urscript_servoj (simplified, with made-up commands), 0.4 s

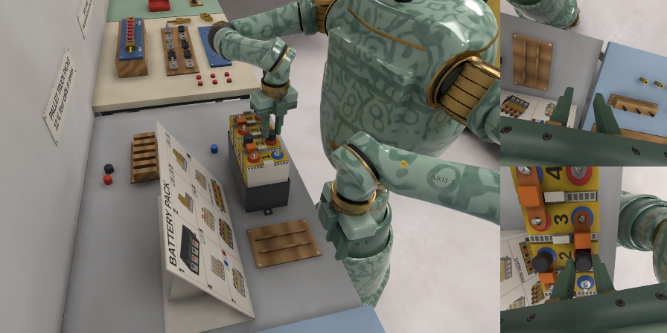R joints 78 28 -78 132 -147 129 145, 310 -83 201, 1 0 -100, -100 0 -1, 26. L joints 119 70 -118 129 121 -96 77, 365 301 216, 0 0 -100, 17 99 0, 32. Torso joints 354. Base. Camera 675 588 772, -30 -67 -68, -91 40 1
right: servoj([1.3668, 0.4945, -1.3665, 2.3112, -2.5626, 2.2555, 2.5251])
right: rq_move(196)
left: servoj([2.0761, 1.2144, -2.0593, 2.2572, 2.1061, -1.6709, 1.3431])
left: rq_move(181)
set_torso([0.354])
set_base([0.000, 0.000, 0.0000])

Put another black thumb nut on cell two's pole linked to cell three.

right: servoj([1.4125, 0.5071, -1.4162, 2.3153, -2.4960, 2.1718, 2.2639])
right: rq_move(161)
set_base([0.000, 0.000, 0.0001])
